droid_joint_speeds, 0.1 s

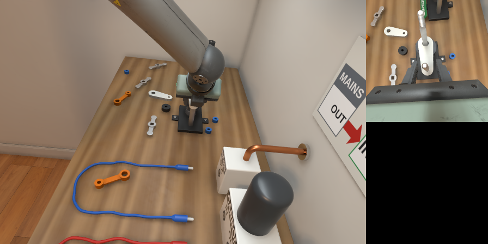R joints 9 56 -16 79 67 46 75, 725 -120 103, 45 37 -81, 64 -77 0, 39. Torso joints 585. Base. Camera 252 -438 493, 62 45 -64, 66 -75 10

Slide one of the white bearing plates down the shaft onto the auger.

[0.00, 0.00, 0.00, 0.00, 0.00, 0.00, 0.00, 0.64, 0.000, 0.000, 0.000, 0.00]
